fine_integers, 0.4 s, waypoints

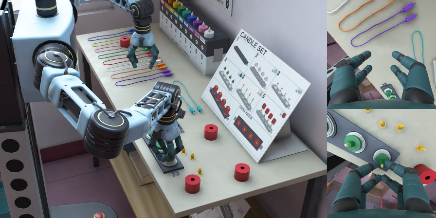R 375 -234 51, 0 0 -100, 71 -71 0, 6, tips 18 -10 130, 19 13 130, -19 6 128, -19 -6 128. L 358 255 111, 0 0 -100, 97 -23 0, 44, tips 19 30 131, 19 -30 131, -19 -30 131, -19 30 131. Base. Camera 207 -1400 1015, 11 82 -56, 99 -14 0
37516,-23412,5061,-28998,-12062,55,617,1842,-975,13041,1857,1262,13039,-1857,561,12846,-1857,-584,12845,35823,25478,11097,-24611,-19526,28,4358,1862,2982,13112,1857,-2996,13112,-1857,-2975,13088,-1857,2986,13137,0,0,0

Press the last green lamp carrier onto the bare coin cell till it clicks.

37479,-23343,3906,-28995,-12068,58,0,1842,22,12638,1857,-379,12283,-1857,-423,12360,-1857,361,12355,35792,25497,11099,-24616,-19528,32,4333,1862,2935,13120,1857,-2959,13131,-1857,-2958,13108,-1857,2999,13134,-1,0,-1
